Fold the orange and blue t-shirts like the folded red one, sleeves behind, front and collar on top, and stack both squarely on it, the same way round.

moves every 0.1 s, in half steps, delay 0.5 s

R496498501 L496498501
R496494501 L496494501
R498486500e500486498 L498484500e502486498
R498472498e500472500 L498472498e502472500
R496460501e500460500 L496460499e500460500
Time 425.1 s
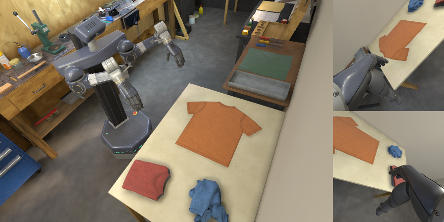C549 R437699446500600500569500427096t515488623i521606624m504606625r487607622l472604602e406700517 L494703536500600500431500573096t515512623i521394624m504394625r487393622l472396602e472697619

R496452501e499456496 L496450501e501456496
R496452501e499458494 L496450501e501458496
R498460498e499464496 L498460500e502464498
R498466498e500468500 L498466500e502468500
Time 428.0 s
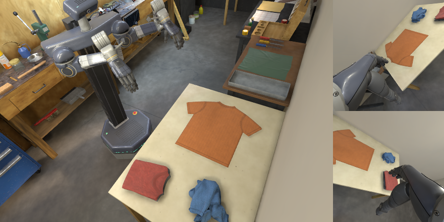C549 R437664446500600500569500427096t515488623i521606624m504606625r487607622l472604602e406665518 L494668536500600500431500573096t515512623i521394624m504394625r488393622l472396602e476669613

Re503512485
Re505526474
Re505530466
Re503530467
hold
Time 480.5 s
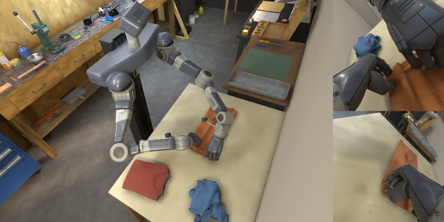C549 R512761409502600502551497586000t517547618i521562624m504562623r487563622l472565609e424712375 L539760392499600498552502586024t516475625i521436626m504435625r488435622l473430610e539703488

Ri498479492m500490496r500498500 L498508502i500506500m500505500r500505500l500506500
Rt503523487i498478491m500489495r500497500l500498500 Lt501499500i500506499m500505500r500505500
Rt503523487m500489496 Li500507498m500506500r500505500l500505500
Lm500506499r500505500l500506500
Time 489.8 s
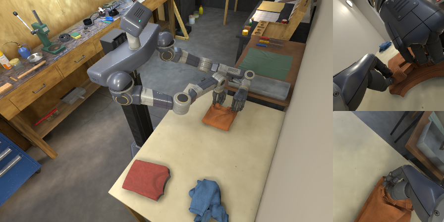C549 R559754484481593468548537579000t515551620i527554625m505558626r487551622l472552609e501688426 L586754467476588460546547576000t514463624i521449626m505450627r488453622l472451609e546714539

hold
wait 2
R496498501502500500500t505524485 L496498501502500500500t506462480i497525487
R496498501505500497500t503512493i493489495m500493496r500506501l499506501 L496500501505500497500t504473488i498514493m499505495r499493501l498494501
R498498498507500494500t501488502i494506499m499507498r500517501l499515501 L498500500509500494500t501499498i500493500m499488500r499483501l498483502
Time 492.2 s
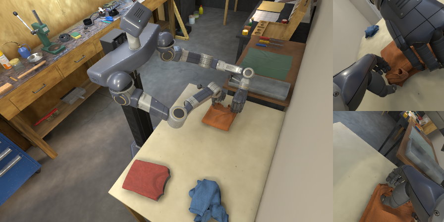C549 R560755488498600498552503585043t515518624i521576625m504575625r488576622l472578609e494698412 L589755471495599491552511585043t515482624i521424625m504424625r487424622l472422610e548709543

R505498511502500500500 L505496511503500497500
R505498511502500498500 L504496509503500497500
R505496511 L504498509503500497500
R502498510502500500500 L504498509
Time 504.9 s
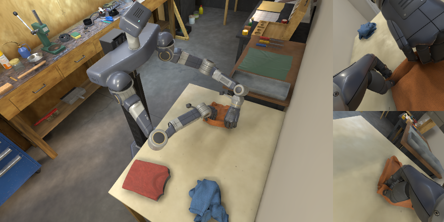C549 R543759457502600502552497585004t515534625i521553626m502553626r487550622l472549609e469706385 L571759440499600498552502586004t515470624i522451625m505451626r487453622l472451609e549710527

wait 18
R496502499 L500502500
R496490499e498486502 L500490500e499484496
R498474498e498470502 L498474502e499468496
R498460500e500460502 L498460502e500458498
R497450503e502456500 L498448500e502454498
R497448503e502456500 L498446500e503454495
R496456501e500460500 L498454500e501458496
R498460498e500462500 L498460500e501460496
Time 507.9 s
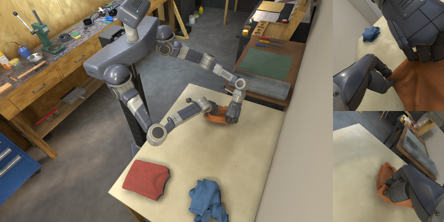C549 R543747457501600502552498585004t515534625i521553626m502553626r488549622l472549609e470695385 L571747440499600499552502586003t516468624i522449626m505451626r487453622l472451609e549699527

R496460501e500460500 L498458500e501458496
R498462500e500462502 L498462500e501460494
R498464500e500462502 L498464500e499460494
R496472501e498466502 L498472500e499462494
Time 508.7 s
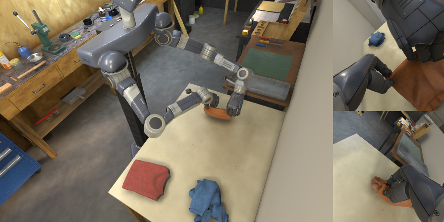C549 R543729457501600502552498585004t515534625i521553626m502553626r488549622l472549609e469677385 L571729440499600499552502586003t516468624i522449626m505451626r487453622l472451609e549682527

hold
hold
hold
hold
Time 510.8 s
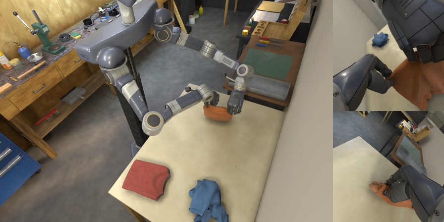C549 R541723453501600501548499588004t515534625i521553626m502553626r488549622l472549609e468670383 L571723437499600498548502588003t516468624i522449626m505451626r487453622l472451609e549676527

R483472459494484501500e495476487 L489470478498484500500
R482472457493484504500 L488470474498484500500
R482470455493484504500 L488470474496484501500e507486492
R482468455492482502500 L488468474496482501500
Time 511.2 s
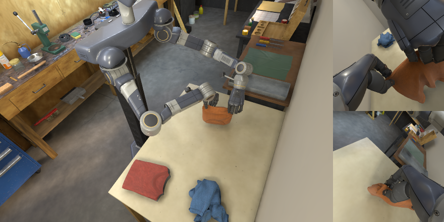C549 R539716446499600497538504592004t515534625i521553626m502553626r488549622l472549609e467666381 L569717433499600497539503592003t515468624i522449626m505451626r487453622l472451609e550675526

R484468452492482502500 L488466474496482501500
R484470452492482502500 L486470472496482499500
R483474450492480502500 L486474472496480499500
R483482449492480502500e492476492 L486482472498480500500
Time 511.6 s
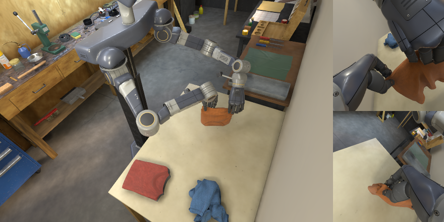C549 R535710436498600492526509596004t516534625i521553626m502553626r488548621l472549609e465661377 L567710427499600494527506596003t515468624i522449626m505451626r487453622l472451609e551674525

R481490449492482500500 L486488472498480500500
R483494450490482500500r501496498 L483492471496480499500
R483496449490480500500 L484496473496480499500
R483496449490480500500 L482498473496482499500
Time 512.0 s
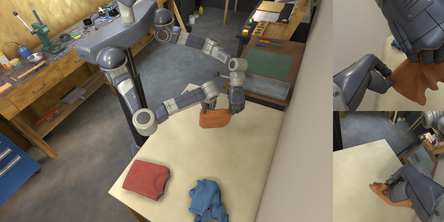C549 R532703425499599486513514598004t516534625i521553626m502553626r488548621l472549609e463656375 L565703420499600491513509599003t515468624i522449626m505451626r487453622l472451609e552671524

R485498450492480500500 L482498473496482499500
R485500450492480500500e492484493 L481498471496480499500e499494478
R485500450491482498500 L481500471498480498500
R485498450491482498500 L484498473498480498500
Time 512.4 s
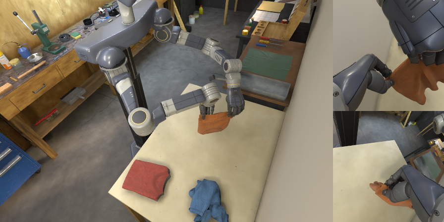C549 R529701413501598480498520598004t517534625i521553626m502552626r488548621l472549609e461652373 L562701414501599489498511599003t514468624i522449626m505450627r487453622l472451609e552669520

R485498450491482498500 L482498473496480499500
R487500452491482498500 L482498473496482499500
R488500454491482498500 L482500475498482498500
R488498455491482498500e493484495 L482500475498482498500m500515492
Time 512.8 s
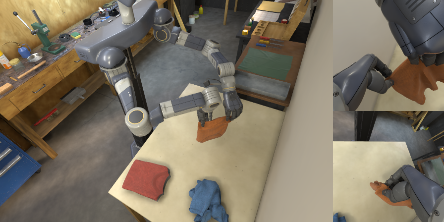C549 R526701401505596474483526595004t517534625i521553626m502552626r488548621l472549609e458650371 L558701407503599486483514598003t514468624i522449626m505450627r487453622l472451609e551669516

R488498455491482498500 L480500476498482498500
R489498457493484497500 L481500478498482498500
R489500459493484497500 L483498477498484498500
R490500461493484497500 L483498479498484498500
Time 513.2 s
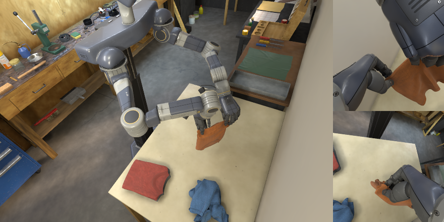C549 R523701390511595470470532590003t517534625i521553626m502552626r488548621l472549609e455648370 L555700400506599484469517594003t513468624i522449626m505450627r487453622l472451609e550669510

R490498463493486497500 L483498479498484498500
R492498465493486497500 L484500481498486498500m500516491e487492470
R493498469495488497500 L486500483498488498500
R494498471495488497500 L488498484498488498500
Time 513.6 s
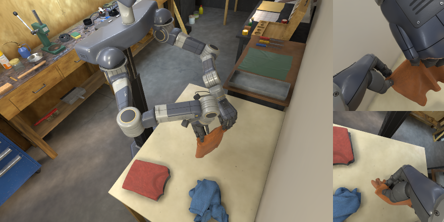C549 R521701379517593466459538583003t518535625i521553627m502552626r488548621l472549609e452646368 L551701394509598484457519588003t512467623i522449626m506449627r487453622l472451609e547669503

R492498473495488497500 L487498486498488498500
R493498477495490497500e493490497 L487498486498490498500
R496498480495492497500 L489498488498492498500
R497498488
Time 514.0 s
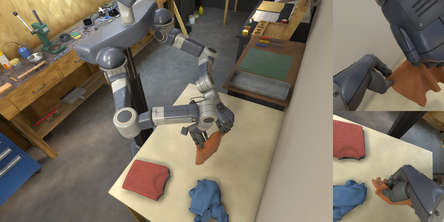C549 R520701370523591465450542576003t518535625i521553627m502552626r488547621l472549609e449645367 L547701388511598483447520582003t512467623i522449626m505449628r487453622l472451609e544669496

R498498498
hold
hold
hold
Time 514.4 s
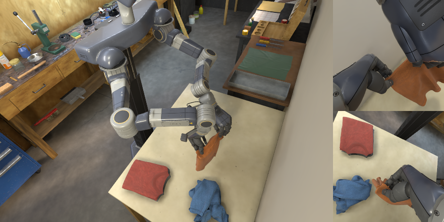C549 R519701364529589464445546570003t518535625i521553627m502552626r488547621l472549609e447644367 L545701384514597483440522577003t511467623i522449626m503449627r487453622l472451609e541668490

hold
hold
hold
B499498501
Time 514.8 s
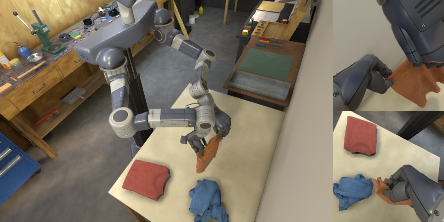C549 R519701362530588464444547568003t518535625i521553627m502552626r488547621l472549609e446644367 L544701383515597482439523575003t511467623i522449626m503449627r487453622l472451609e540668489

B496493504
B492487509
B488480514
B484474518
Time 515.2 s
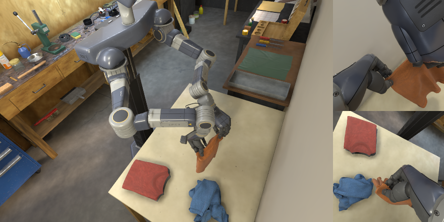C549 R519701362530588464444547568003t518535625i521553627m502552626r488547621l472549609e446644367 L544701383515597482439523575003t511467623i522449626m503449627r487453622l472451609e540668489

L494498501 B480468522
B477462526
B475457529
B473453532
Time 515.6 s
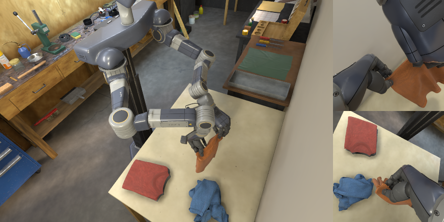C549 R518701362530588464443547567003t518535625i521553627m502552626r488547621l472549609e445644365 L544701383515597482437523575003t511467623i522449626m503449627r487453622l472451609e538668488

B471449534
B468446537
B467443539
B466441540
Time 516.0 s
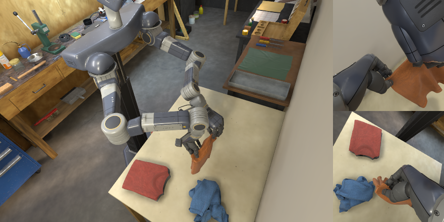C549 R512701360533588466438547563003t518535625i521553627m502552626r488547621l472549609e439644358 L536700383516597483433523570003t511467623i522449626m503449627r487453622l472451609e523668488

B466440540
B465440540
B465440541
B466441540
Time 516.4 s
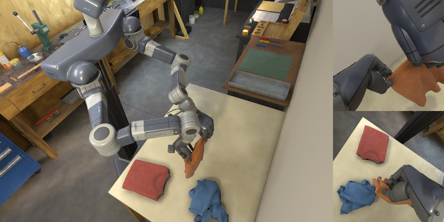C549 R503701355536588470432547557003t518535625i521554627m502552626r488547621l472549609e431644346 L525701381517597485426523563003t511467623i522449626m503449627r487453622l472451609e501668484

B467443539
B469446537
B470449535
B472453532
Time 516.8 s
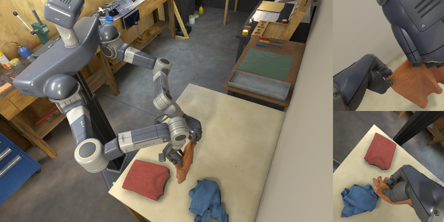C549 R493701349540588475426547548003t519535625i521554627m502552626r488547621l472549609e423644331 L511700377519597487418523553003t510467623i522450626m503449627r487453622l472451609e475668476

B475457529
B478462525
B481468522
B484474518
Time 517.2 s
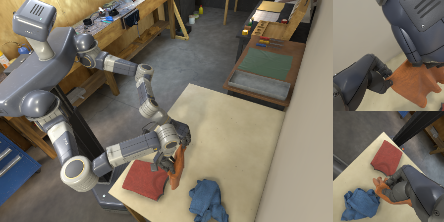C549 R485701342542588480420547538003t519535625i521554627m502552626r488547621l472549609e418644316 L499700371521597490413523543003t510467623i522450626m503449628r487453622l472451609e452668466

B488480514
B492486509
B496493505
hold
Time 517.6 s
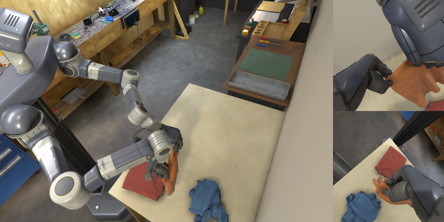C549 R479701335544588484417547531002t519536625i521554627m502552626r488547621l472549609e415644304 L491700366522597492409523535003t510467623i522450626m503449628r487453622l472451609e435668456

hold
hold
hold
hold
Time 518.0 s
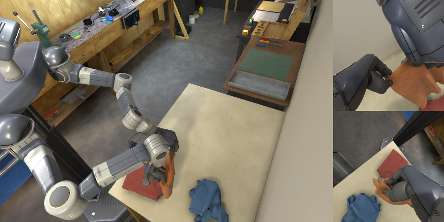C549 R477701332545588486416547527002t519536625i521554627m502552626r488547621l472549609e414644298 L487700364522597493408523530003t510467623i522450626m503449628r487453622l472451609e427668451

R496498499
hold
hold
hold
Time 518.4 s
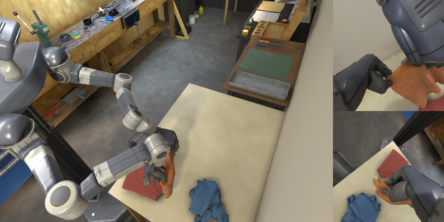C549 R477701333545588486416547527002t519536625i521554627m502552626r488547621l472549609e414644297 L487701364522597493407523530003t510467623i522450626m503449628r487453622l472451609e427668451

hold
hold
hold
hold
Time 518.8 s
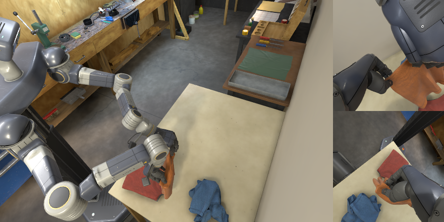C549 R477701332545588486416547527002t519536625i521554627m502552626r488547621l472549609e413644297 L487700364522597493408523530003t510467623i522450626m503449628r487453622l472451609e427668451

hold
hold
hold
hold
